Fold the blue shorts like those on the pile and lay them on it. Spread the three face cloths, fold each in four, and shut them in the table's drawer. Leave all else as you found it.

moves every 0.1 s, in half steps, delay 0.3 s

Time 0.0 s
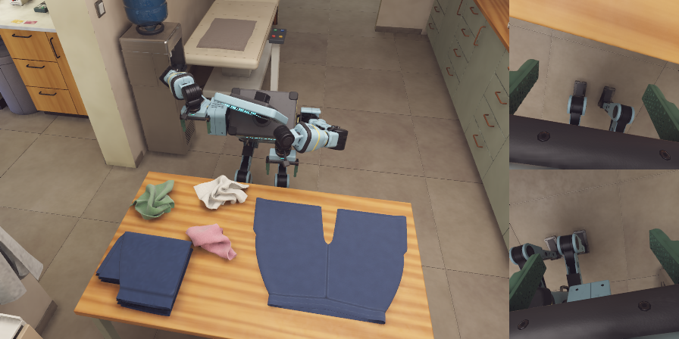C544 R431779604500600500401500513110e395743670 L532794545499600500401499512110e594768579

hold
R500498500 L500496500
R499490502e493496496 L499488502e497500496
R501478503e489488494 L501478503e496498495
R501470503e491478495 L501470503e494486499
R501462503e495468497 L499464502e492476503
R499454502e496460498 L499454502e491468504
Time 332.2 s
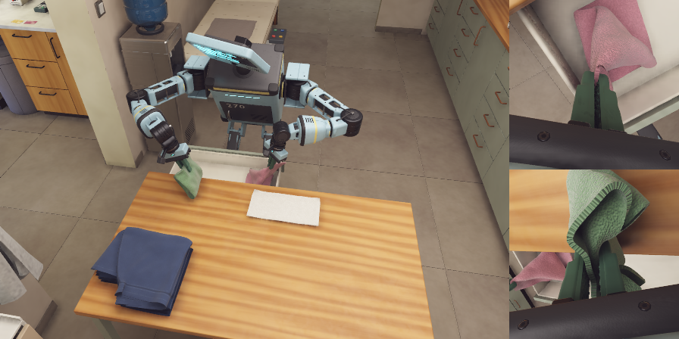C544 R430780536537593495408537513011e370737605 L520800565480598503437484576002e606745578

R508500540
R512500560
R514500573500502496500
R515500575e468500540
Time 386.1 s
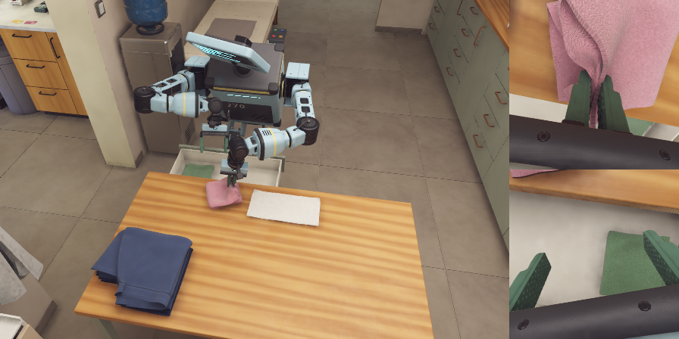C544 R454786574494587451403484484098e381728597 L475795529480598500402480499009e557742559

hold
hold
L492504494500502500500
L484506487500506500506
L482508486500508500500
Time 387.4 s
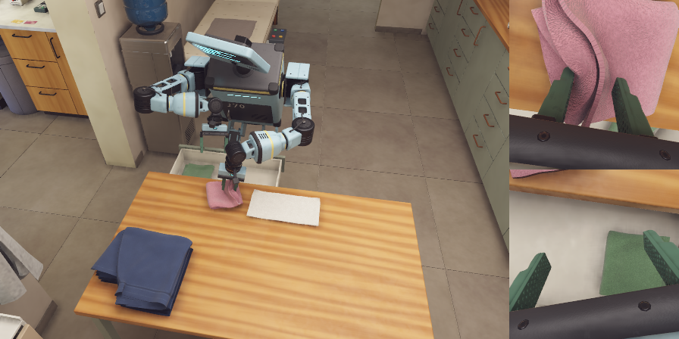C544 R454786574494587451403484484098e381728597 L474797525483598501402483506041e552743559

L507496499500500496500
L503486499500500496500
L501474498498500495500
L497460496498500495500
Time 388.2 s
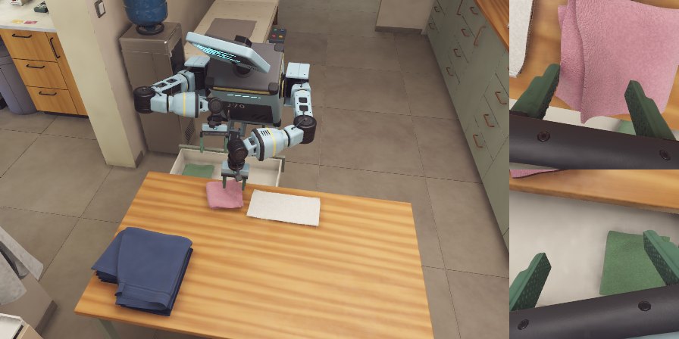C544 R454786574494587451403484484098e381728597 L479792524489599500401489506069e553739559

hold
L500500500
hold
hold
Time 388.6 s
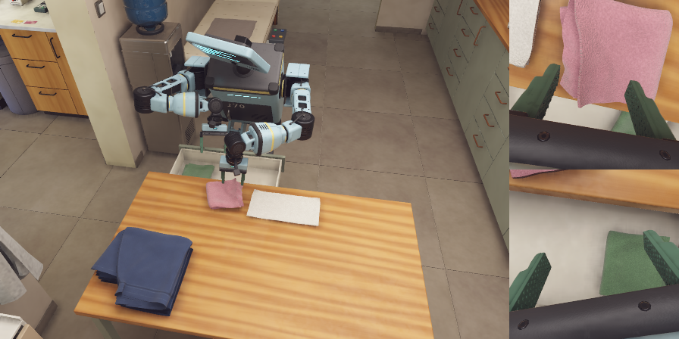C544 R454786574494587451403484484098e381728597 L478785523491600500401491506069e551735559

hold
L519502494502500496497
L539502486501502494491
L555506481498506490500
L565510479499508488494
L563514478500508487500
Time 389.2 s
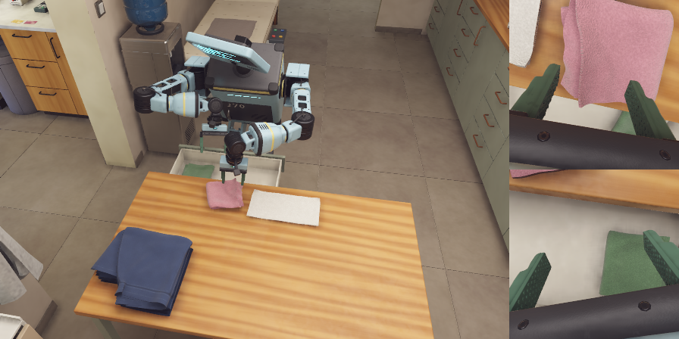C544 R454786574494587451403484484098e381728597 L480785523492600501400492506066e551735559

L553520480498508486500
L540530483497508487500
L530540486499508488500
L519542490498506490500
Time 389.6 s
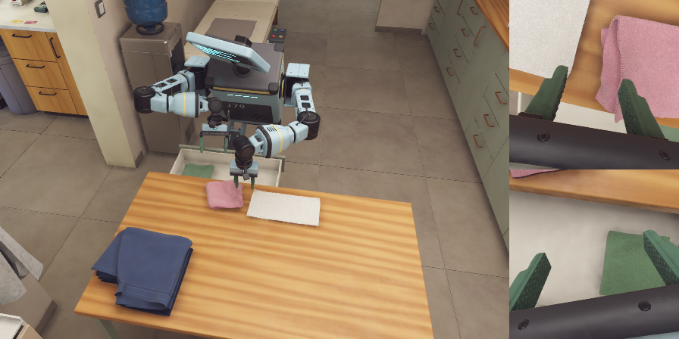C544 R454786574494587451403484484098e381728597 L493787519500600500401500511054e557735559

L510536494498506495500
L505522498
hold
hold
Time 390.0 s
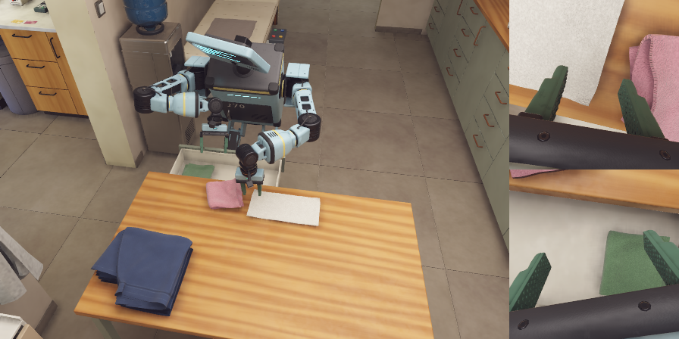C544 R454786574494587451403484484098e381728597 L500795516509600499402509517054e558738559

hold
hold
L502506496
L505512496
L505520496
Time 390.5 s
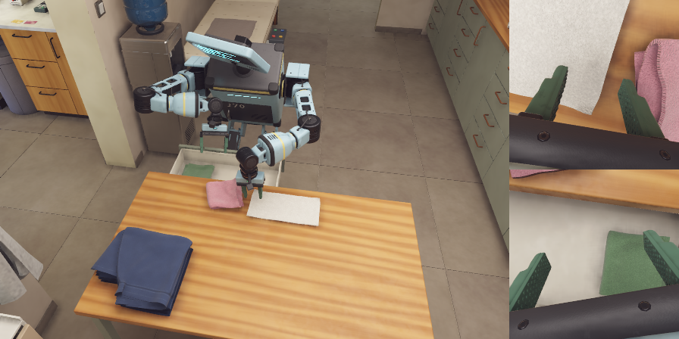C544 R454786574494587451403484484098e381728597 L500798515510600498402510518054e559739559

L505524496
L504528497
L501526498
L500522500
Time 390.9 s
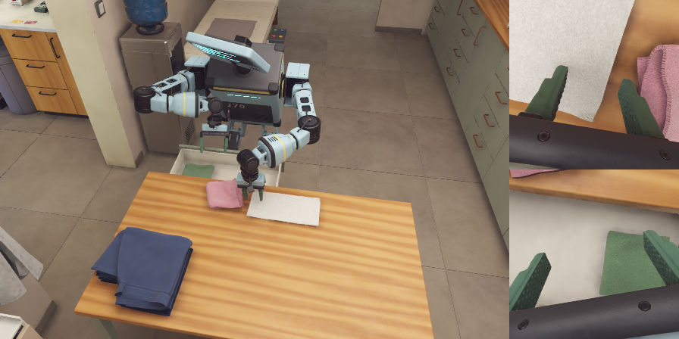C544 R454786574494587451403484484098e381728597 L501801514510600498402510518054e559740559

L499516502
L500508500
hold
hold
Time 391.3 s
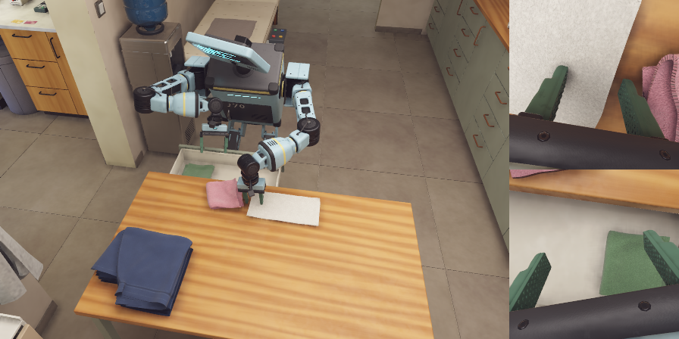C544 R454786574494587451403484484098e381728597 L501806514510600498402510518054e558743559

L500504500
L500506500500500500495
L502506501
L506506501501500498495
L507506499
L508506497499500497495
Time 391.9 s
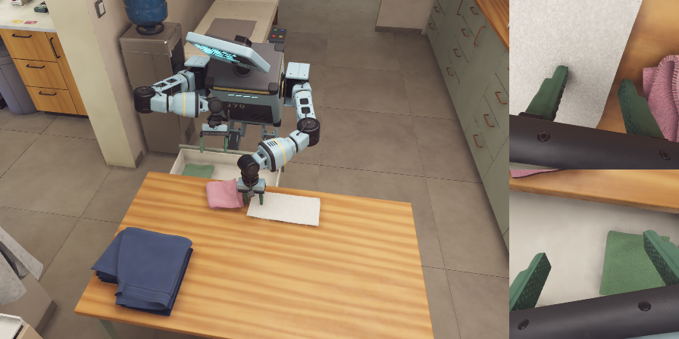C544 R454786574494587451403484484098e381728597 L501806514510600498402510518050e558743559

L510506498498500495500
L510506498500500496494
L510506498500498496500
L510506498500498496496
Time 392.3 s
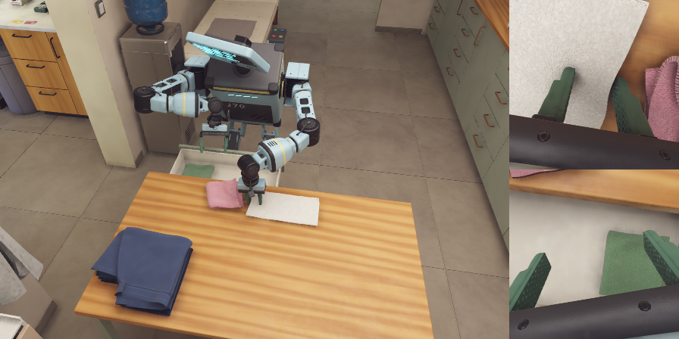C544 R454786574494587451403484484098e381728597 L502806514511599498402511518040e559743559

L510506498499500493500
L507506499499500493494
L510506498
L508506497500500500495
